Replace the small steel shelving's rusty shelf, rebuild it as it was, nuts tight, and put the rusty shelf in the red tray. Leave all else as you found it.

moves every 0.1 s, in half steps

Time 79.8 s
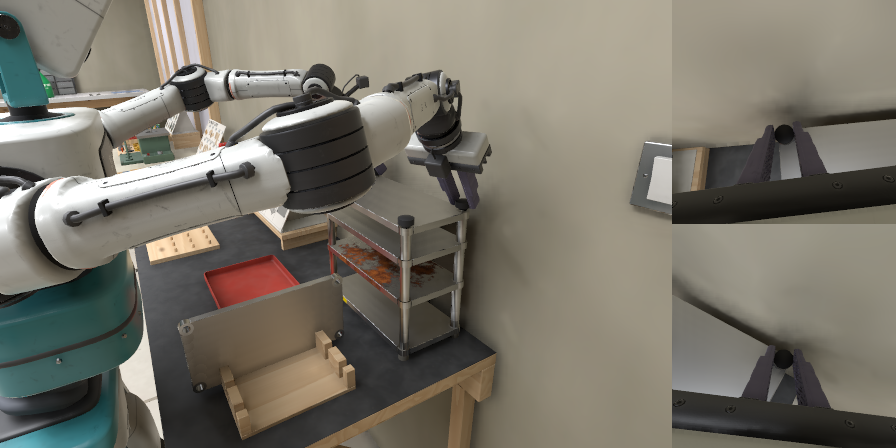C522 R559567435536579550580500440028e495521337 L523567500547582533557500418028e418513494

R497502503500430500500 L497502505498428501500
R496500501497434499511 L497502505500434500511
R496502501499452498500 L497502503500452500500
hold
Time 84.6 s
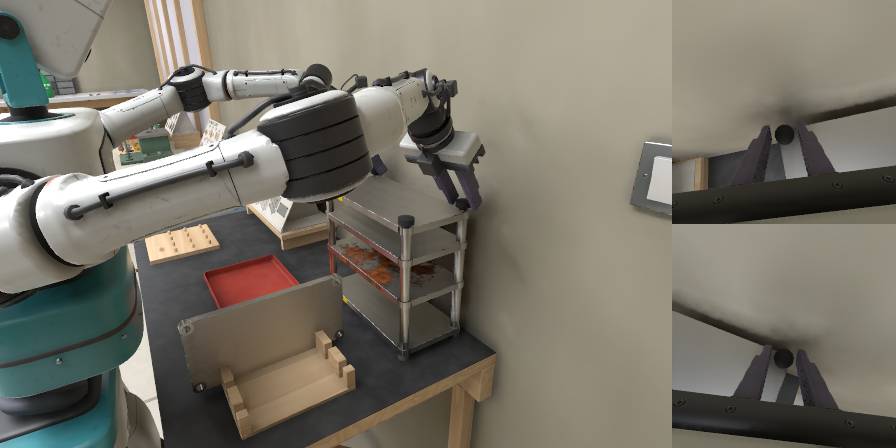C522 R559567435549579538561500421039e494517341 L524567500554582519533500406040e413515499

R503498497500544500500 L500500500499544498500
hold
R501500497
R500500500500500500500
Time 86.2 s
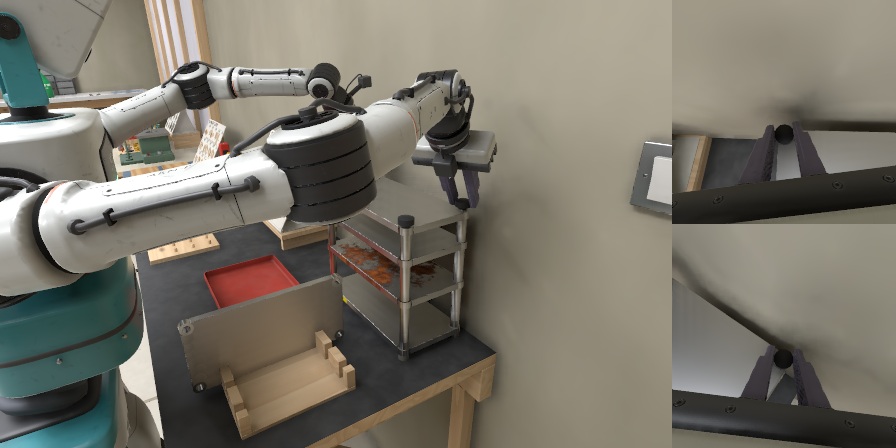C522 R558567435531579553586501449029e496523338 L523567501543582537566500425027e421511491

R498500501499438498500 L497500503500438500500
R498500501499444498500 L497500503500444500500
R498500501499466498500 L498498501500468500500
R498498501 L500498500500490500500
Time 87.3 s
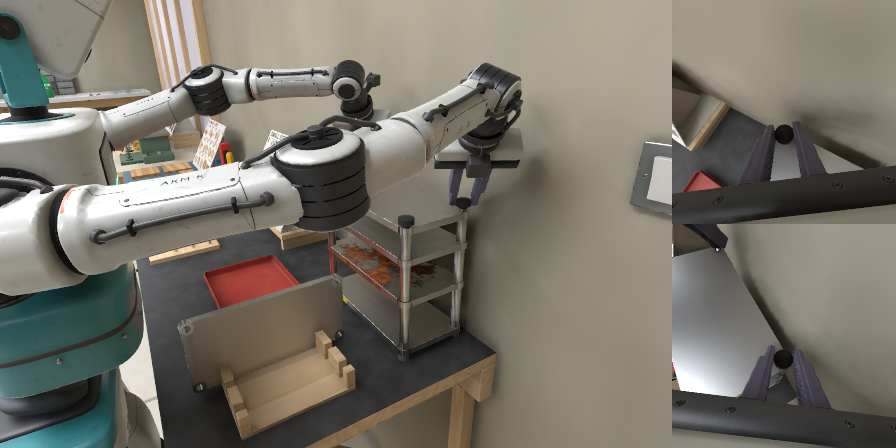C522 R558566435509579561599500485029e495527346 L523567501526582551589500455027e431514477

hold
hold
R500498500 L500496500
R500484500 L500482500
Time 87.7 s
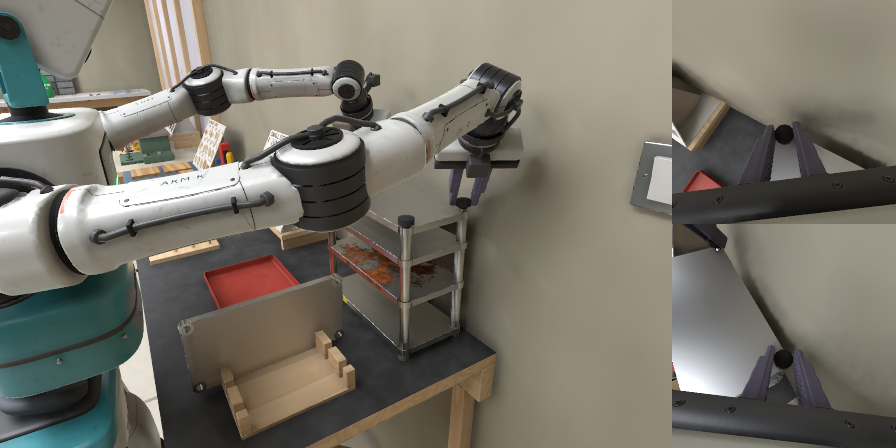C522 R558566435509579561599500485029e495527346 L523566501526582551589500455027e431513477

R503472495 L499472504500502500500e494482495
R511484474 L489482526500512500500
R520512450 L479502548500524500500
R522550443e510524451 L475532562500524500500
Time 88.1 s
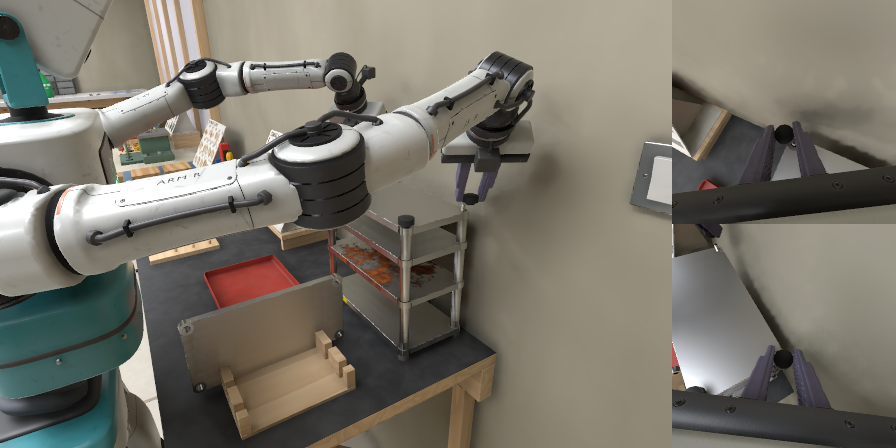C522 R560564429510579561599500485029e496526343 L520563507530582548585500447027e426510484

R517578447e509536447 L473556563500520500500
R511592455e505548450 L474572558500518500500
R504598465e504548459 L475578554500516500500
R499600475 L477580547500516500500
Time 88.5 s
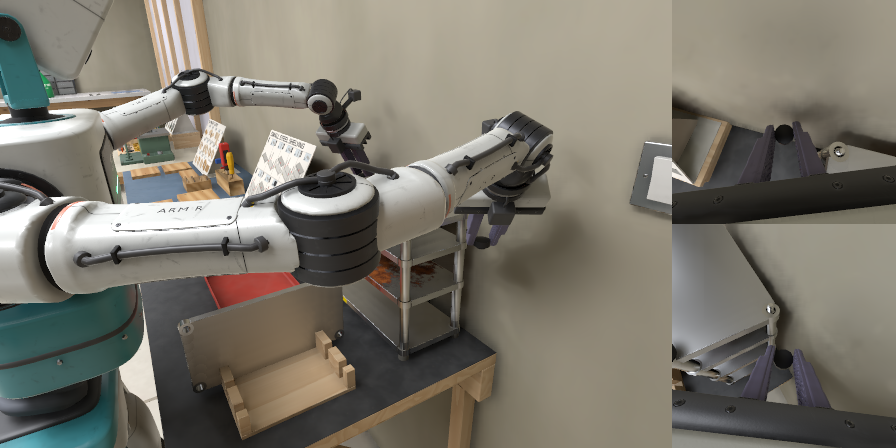C522 R563583419509579561599500485029e497536333 L515578520537582544576500436027e415516498

R492602481 L480586538498516501500
R488602489 L484590530500516500500e475538529
R485602498 L488592523500516500500e481536521
R482602503 L491596511500516500500e488544516
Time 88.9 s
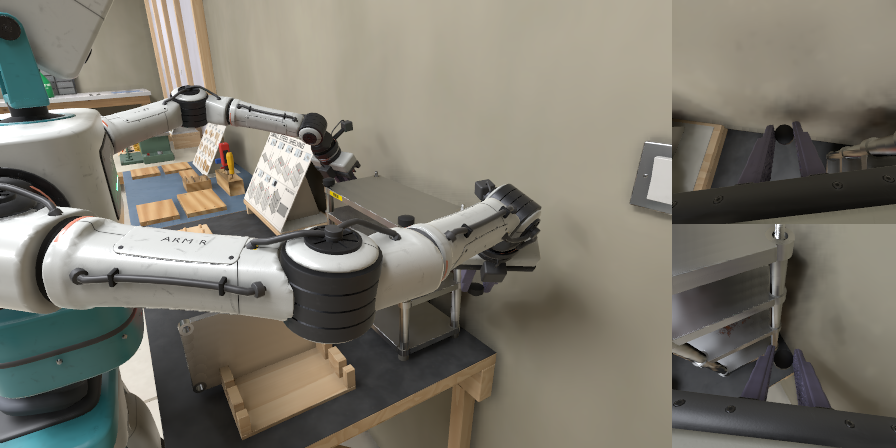C522 R560606417509579561599500485029e496547329 L511598527542582539568500426027e410525504

R481602508 L494598502500516500500e495546510
R482602510 L500596494499516498500e499546504
R483600512 L504596486499516498500e506546500
R487584510 L505596482500518500500
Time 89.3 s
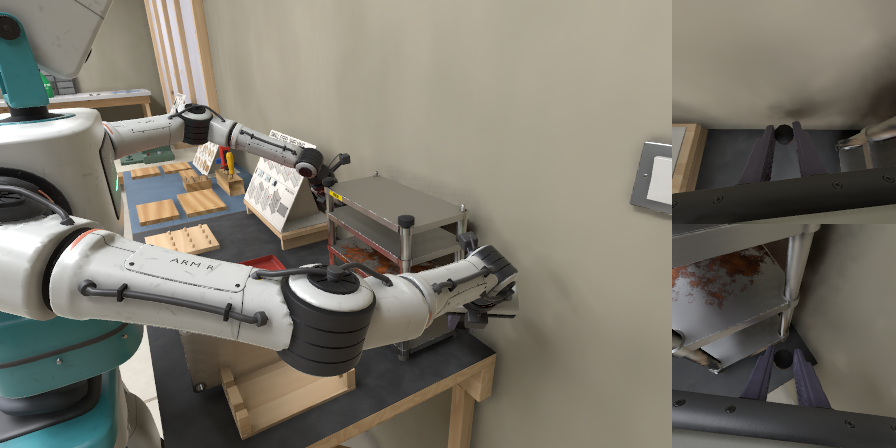C522 R556629419509579561599500485029e494558332 L511619526547582533558500419027e410535505

R493568504500500500500 L504592480500518500500
R498552501 L504576486500514500500
R500538500 L503560491500512500500
R500522500 L503546495
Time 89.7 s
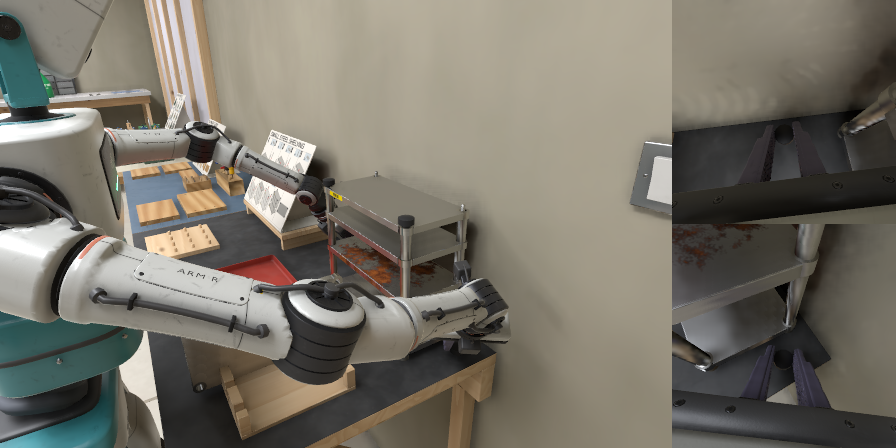C522 R555641420509579561599500485029e491564337 L512637522550582527548500412027e412546503

R500512500500500500511 L499536498
L500524500
R500504500 L500514500500500500512
L500506500
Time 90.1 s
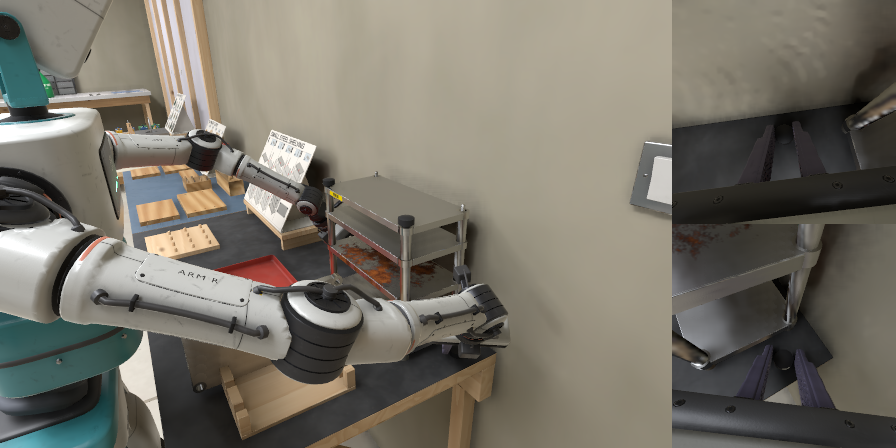C522 R555643420509579561599500485040e491565338 L512643522550582527547500412027e413550501

R500502500 Le506496498
hold
hold
hold
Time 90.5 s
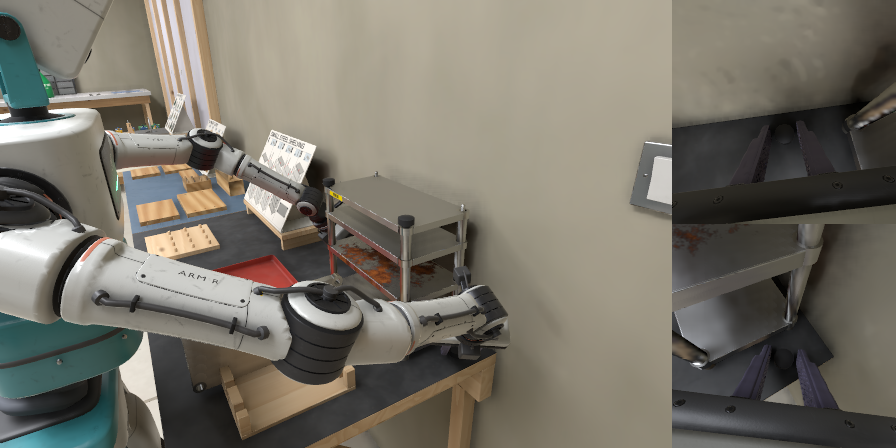C522 R555643420509579561599500485040e491565338 L512643522550582527547500412039e414549501

hold
R500488500 L500490500
R500478500 L500478500
R500474500 L500474500
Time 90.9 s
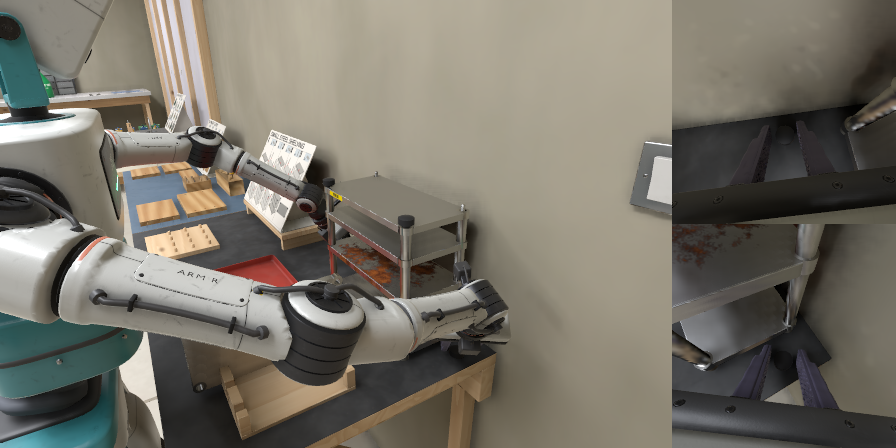C522 R555640420509579561599500485040e491564337 L512640522550582527547500412039e413548502

R501472497498500501500 L498472501
R508450491492500500500e516456491 L490450507496500508500
R516424485486500502500e518440498 L480426510493502517500
R521408479484500503500 L475410506494510521500
